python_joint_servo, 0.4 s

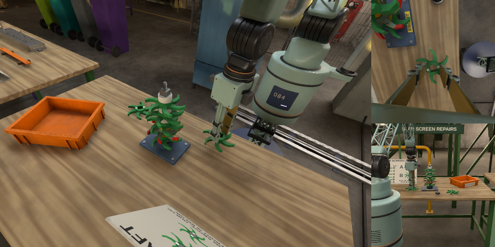R joints 15 40 126 0 14 -91, 621 -155 863, 0 0 -100, -97 24 0, 46. Torso joints 150. Base. Camera 1098 -48 1320, -65 -36 -68, -54 84 8
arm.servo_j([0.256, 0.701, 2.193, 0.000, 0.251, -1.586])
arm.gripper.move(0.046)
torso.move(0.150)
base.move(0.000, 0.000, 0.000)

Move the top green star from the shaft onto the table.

arm.servo_j([0.258, 0.772, 2.199, 0.013, 0.166, -1.598])
arm.gripper.move(0.027)
